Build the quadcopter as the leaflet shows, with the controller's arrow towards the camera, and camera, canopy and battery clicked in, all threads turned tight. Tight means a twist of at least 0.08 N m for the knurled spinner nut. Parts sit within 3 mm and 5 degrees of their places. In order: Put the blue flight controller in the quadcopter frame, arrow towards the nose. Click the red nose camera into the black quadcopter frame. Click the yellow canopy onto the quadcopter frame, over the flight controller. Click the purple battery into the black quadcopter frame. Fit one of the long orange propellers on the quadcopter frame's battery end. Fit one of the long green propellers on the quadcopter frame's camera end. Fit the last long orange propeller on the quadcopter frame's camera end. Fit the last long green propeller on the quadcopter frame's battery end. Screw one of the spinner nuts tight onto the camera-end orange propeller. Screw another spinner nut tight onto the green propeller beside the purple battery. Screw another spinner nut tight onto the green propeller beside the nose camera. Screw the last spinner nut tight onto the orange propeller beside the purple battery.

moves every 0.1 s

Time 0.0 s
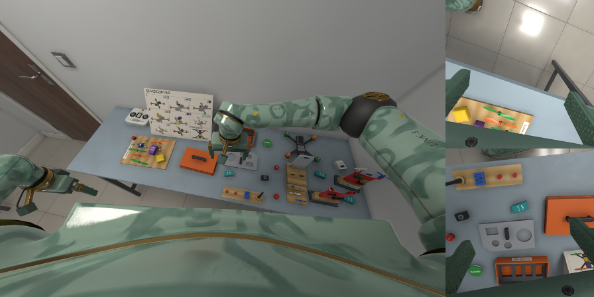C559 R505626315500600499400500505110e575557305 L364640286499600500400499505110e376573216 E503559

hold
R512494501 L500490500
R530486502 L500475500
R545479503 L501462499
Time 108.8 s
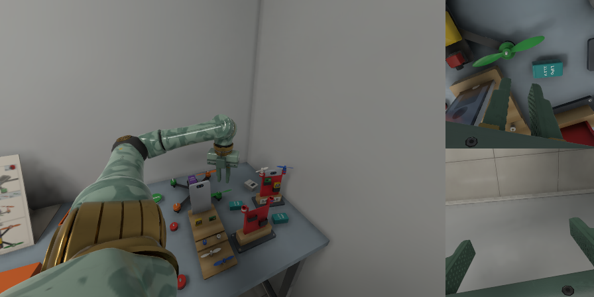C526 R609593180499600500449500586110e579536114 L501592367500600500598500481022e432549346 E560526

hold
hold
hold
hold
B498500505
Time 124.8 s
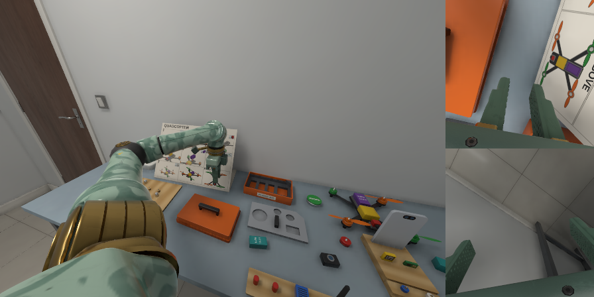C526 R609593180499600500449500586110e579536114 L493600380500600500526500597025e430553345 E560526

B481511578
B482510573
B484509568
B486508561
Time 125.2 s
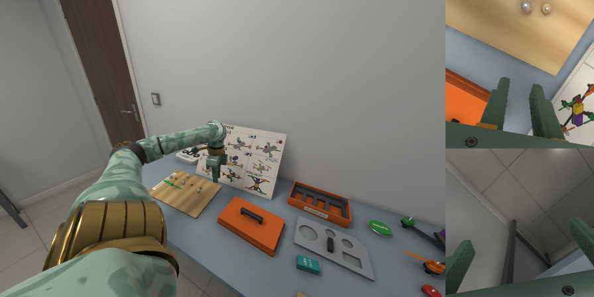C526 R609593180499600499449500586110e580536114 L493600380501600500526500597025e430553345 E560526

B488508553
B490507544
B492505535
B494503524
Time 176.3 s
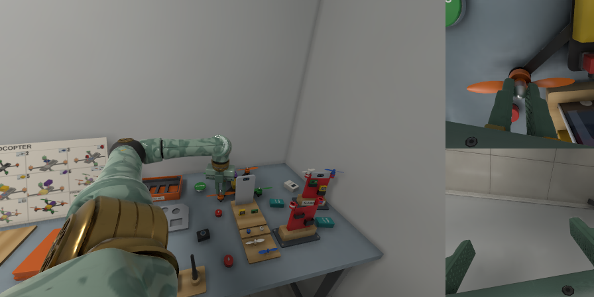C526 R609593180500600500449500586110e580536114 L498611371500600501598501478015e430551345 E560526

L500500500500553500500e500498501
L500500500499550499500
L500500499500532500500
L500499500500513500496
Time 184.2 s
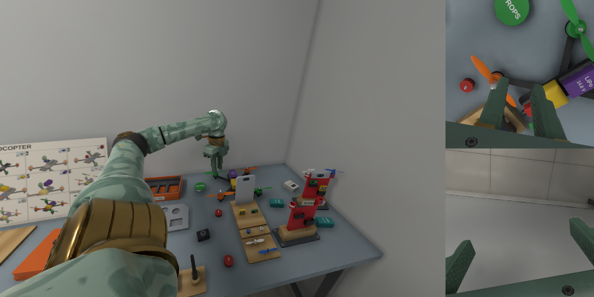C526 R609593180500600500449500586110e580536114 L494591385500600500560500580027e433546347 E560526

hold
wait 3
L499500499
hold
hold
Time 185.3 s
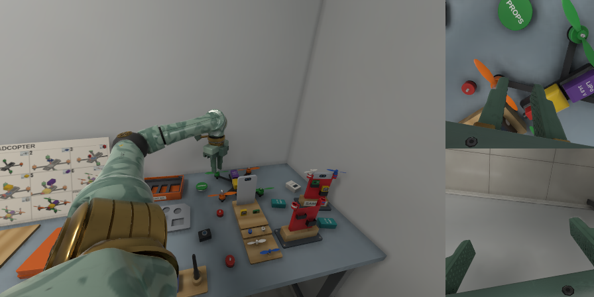C526 R609593180499600500449500586110e579534113 L493591385500600500560500580027e433546347 E560526

B488505531
B484507542
B481508550
B478509559
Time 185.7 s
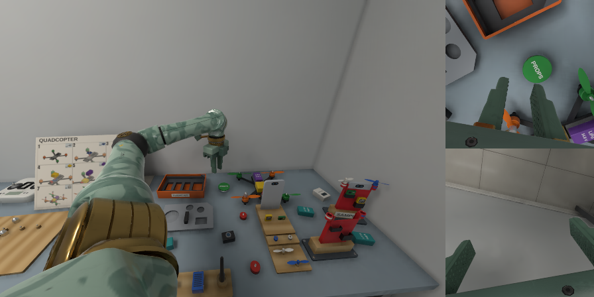C526 R609593180499600500449500586110e578534112 L493592385500600500560500580027e436546348 E560526

B475510566
B473511573
B471511577
B470511581
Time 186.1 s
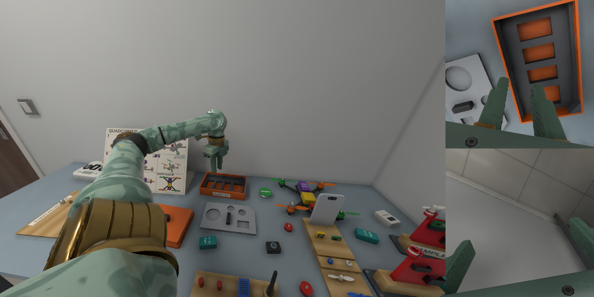C526 R609593180499600500449500586110e578534111 L493592385500600500560500580027e438546348 E560526

B469511582
B469512582
B469512582
B470512580
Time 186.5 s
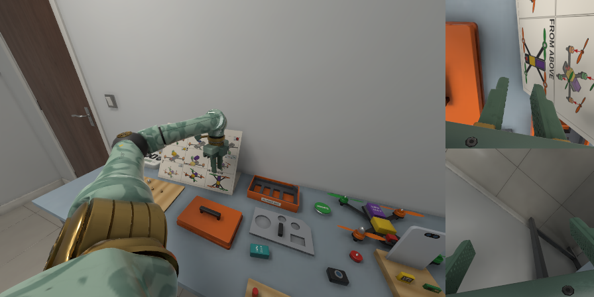C526 R609593180499600499449500586110e578534111 L494592385500600500560500580027e438546348 E560526

B472511576
B474510571
B476509563
B479509556
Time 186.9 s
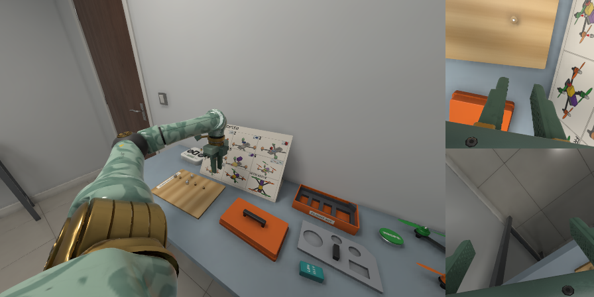C526 R609593180499600499449500586110e579534112 L494592385500600500560500580027e436546347 E560526

B482508547
B486506539
B490504528
B494503517
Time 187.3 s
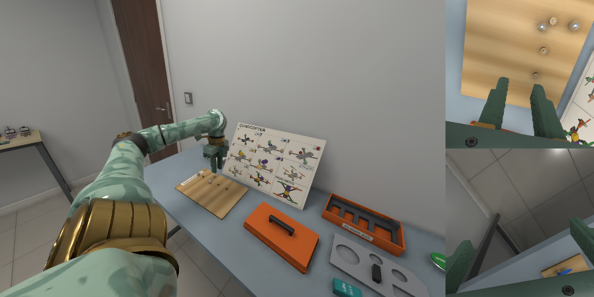C526 R609593180500600500449500586110e579534113 L494592385500600500560500580027e434546347 E560526

B497501507
hold
hold
hold
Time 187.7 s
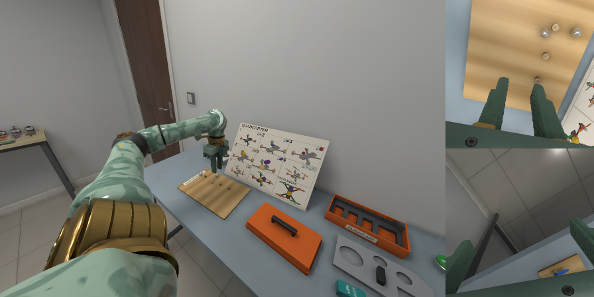C526 R609593180499600500449500586110e579534114 L494591385500600500560500580027e432546347 E560526

hold
L499500501500497500500
L498502504500484500500
L497504507500470500500
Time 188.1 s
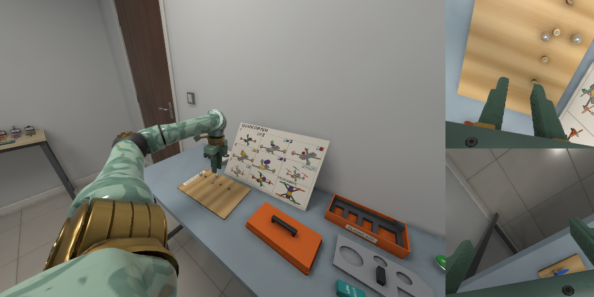C526 R609593180499600500449500586110e579535114 L493592386500600500548500588027e433546347 E560526

L495506510500461500500
L495507511500458501500
L495507511500457501500
L495506511501457500500
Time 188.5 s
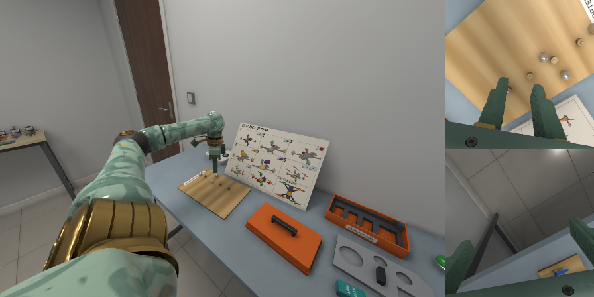C526 R609593180499600500449500586110e579535114 L491595391500600500489500599027e433545347 E560526

L495506510501456500500
L495506510500456500500
L495506511500457500500
L495507511501457500500
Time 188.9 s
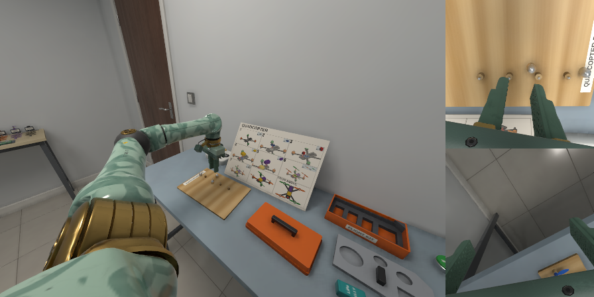C526 R609593180499600500449500586110e579535114 L489598395500600500432500573027e434545347 E560526

L495508511501457500500
L495511510500457500500
L496517510500461500500
L496524508500467500500
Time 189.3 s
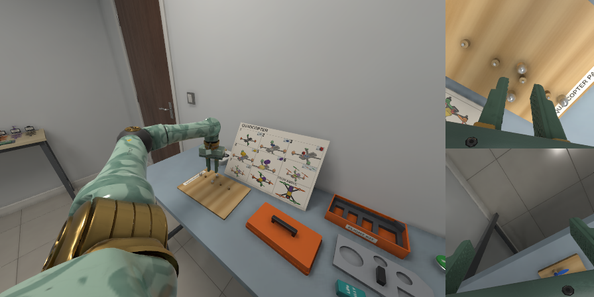C526 R609593180499600500449500586110e579535114 L488604400500600500403500523027e436543348 E560526

L497527505500480500500
L499524501
L500514500
hold
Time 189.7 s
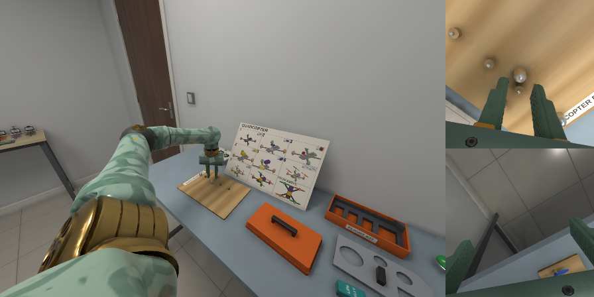C526 R609593180499600500449500586110e579535114 L487612400500600500401500512027e438542349 E560526

L500500500
hold
L500501499
L500507497
L499514496501500500500
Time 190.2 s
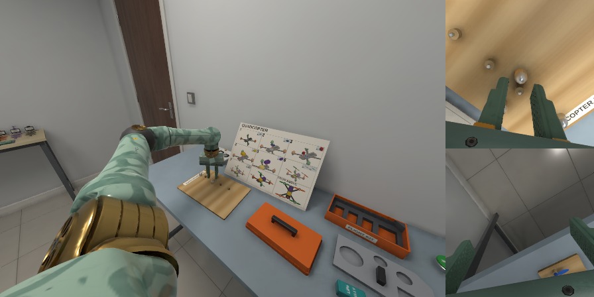C526 R609593180499600500449500586110e579535114 L487614400500600500401500512027e438542349 E560526

L498518497
L499517499e503502500
L500510500e504502500
L500503500
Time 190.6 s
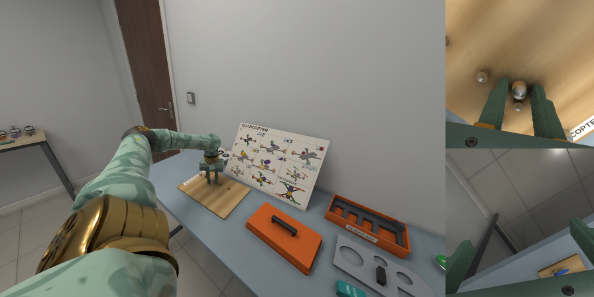C526 R609593180499600500449500586110e579535114 L487620399500600501401500512027e438543349 E560526

hold
L499500500500499500473
hold
L500499500500500500500
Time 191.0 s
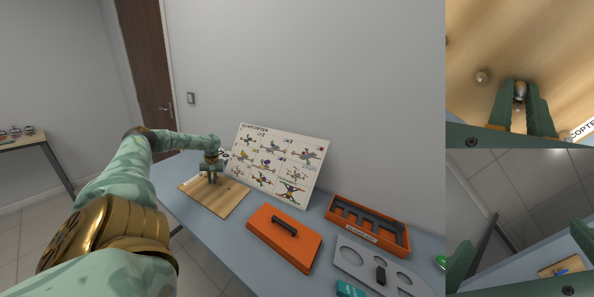C526 R609593180499600500449500586110e579535114 L487620399500600501401500511015e439543349 E560526

hold
hold
hold
L500487500
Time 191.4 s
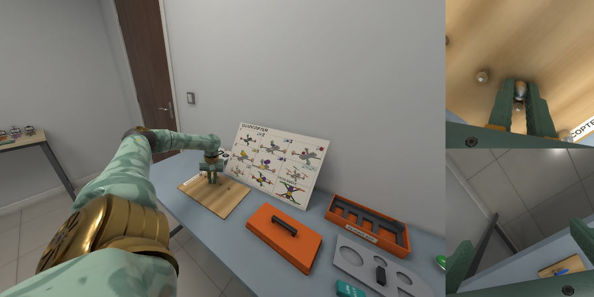C526 R609593180499600500449500586110e579534114 L487620399500600501401500512015e438543349 E560526

L500473499
L501462497500497500500
L503457494500492500500
L506455487499481500500
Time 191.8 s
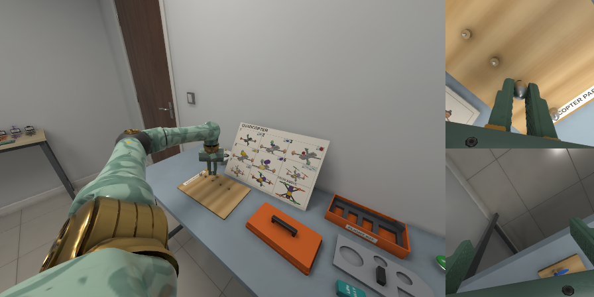C526 R609593180499600500449500586110e579535114 L488604398501600502400500503015e435545348 E560526

L510455480499470501500
L512457475499463501500
L512460474499462500500
L511466476499466500500
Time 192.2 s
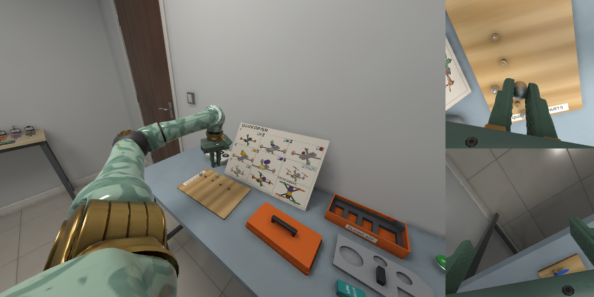C526 R609593180499600500449500586110e579534114 L492587388500600501411501454015e433545347 E560526

L508473481499472500500
L505485489499484500500
L502495496499494500500
hold
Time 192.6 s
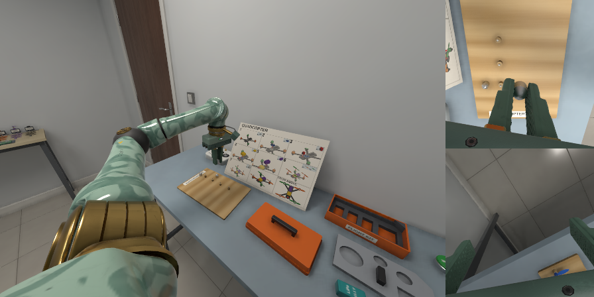C526 R609593180499600500449500586110e579534114 L494581384500600500422500437015e434543347 E560526

hold
hold
B501499497
B504498491
B508497484
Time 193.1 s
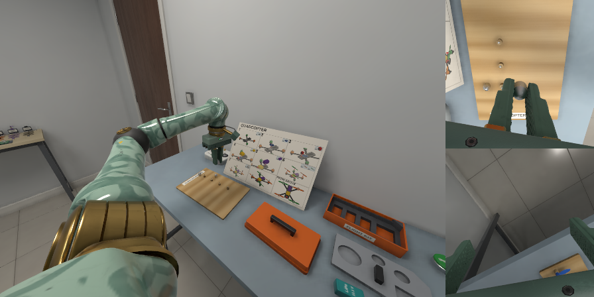C526 R609593180500600500449500586110e580535114 L495581384500600500422500437015e434543347 E560526

B511496477
B513494471
B516493465
B519492459
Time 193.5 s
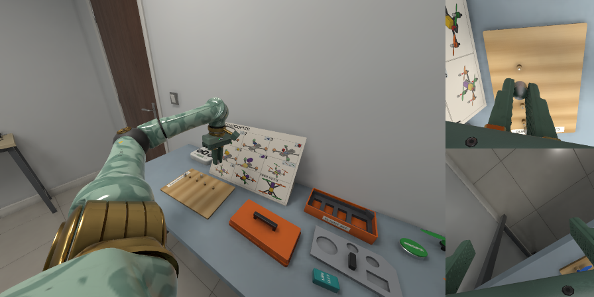C526 R609593180500600500449500586110e580535114 L494581384500600500422500437015e434543347 E560526

B521490454
B523489450
B525489446
B527488441
